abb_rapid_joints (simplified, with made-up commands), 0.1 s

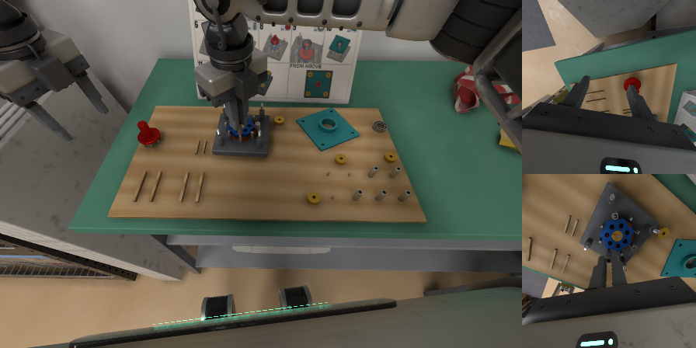R joints 94 13 -92 87 -86 90 -142, 443 2 93, 0 0 -100, 58 -81 0, 11. L joints 103 58 -97 103 98 -93 103, 438 276 127, 0 1 -100, 85 -53 0, 67. Torso joints 380. Base. Head -6 56. Camera 111 -8 390, 56 -6 -83, -11 -99 0
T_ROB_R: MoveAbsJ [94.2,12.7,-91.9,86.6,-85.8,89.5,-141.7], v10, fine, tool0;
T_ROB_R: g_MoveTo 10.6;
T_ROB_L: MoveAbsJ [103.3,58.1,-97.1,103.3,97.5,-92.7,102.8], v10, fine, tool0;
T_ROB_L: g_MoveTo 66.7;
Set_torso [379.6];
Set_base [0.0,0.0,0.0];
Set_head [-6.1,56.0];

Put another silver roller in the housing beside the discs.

T_ROB_R: MoveAbsJ [93.6,12.7,-92.3,86.6,-86.3,89.0,-141.7], v30, fine, tool0;
T_ROB_R: g_MoveTo 0.0;
T_ROB_L: g_MoveTo 66.6;
